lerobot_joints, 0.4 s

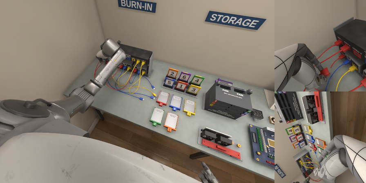R joints -62 17 4 143 95 -39 74, 231 -224 199, 63 71 31, 49 -4 -87, 9, tips 16 33 135, 16 68 135, 7 47 80, -11 44 71. L joints 27 27 -9 84 -9 -100 94, 660 495 164, 18 1 -98, -5 -100 -2, 5, tips 16 -36 134, 17 -65 135, 7 -49 67, -11 -46 60. Torso joints 902. Base. Head 22 55. Camera 120 28 746, 53 22 -82, 38 -93 0
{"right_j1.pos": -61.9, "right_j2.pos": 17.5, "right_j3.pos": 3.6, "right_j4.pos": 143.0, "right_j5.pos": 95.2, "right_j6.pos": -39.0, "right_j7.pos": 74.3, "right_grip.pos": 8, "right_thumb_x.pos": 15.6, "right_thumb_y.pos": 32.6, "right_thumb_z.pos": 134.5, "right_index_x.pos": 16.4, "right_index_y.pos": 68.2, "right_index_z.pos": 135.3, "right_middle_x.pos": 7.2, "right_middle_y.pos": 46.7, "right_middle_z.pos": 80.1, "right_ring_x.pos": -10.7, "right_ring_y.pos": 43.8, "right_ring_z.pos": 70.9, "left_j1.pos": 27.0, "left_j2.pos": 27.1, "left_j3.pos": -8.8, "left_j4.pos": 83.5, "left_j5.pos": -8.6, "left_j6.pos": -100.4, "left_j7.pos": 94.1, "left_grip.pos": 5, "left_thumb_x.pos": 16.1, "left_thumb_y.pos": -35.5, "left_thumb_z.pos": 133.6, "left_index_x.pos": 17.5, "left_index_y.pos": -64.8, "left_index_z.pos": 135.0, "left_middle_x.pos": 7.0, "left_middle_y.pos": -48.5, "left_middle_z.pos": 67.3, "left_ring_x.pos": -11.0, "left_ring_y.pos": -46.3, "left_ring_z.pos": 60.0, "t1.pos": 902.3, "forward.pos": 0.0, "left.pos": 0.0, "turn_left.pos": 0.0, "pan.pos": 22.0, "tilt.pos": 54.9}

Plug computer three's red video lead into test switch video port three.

{"right_j1.pos": -62.0, "right_j2.pos": 17.5, "right_j3.pos": 3.7, "right_j4.pos": 143.0, "right_j5.pos": 95.5, "right_j6.pos": -39.1, "right_j7.pos": 74.0, "right_grip.pos": 8, "right_thumb_x.pos": 15.4, "right_thumb_y.pos": 32.4, "right_thumb_z.pos": 133.9, "right_index_x.pos": 16.4, "right_index_y.pos": 68.0, "right_index_z.pos": 135.3, "right_middle_x.pos": 7.1, "right_middle_y.pos": 46.8, "right_middle_z.pos": 80.2, "right_ring_x.pos": -10.7, "right_ring_y.pos": 43.9, "right_ring_z.pos": 70.6, "left_j1.pos": 33.9, "left_j2.pos": 25.9, "left_j3.pos": -10.1, "left_j4.pos": 71.4, "left_j5.pos": -9.2, "left_j6.pos": -98.6, "left_j7.pos": 96.6, "left_grip.pos": 0, "left_thumb_x.pos": 20.9, "left_thumb_y.pos": -71.7, "left_thumb_z.pos": 116.9, "left_index_x.pos": 23.9, "left_index_y.pos": -29.7, "left_index_z.pos": 116.0, "left_middle_x.pos": 7.0, "left_middle_y.pos": -48.5, "left_middle_z.pos": 67.2, "left_ring_x.pos": -10.9, "left_ring_y.pos": -45.7, "left_ring_z.pos": 60.2, "t1.pos": 902.2, "forward.pos": 0.2, "left.pos": 0.0, "turn_left.pos": 0.0, "pan.pos": 22.0, "tilt.pos": 54.9}
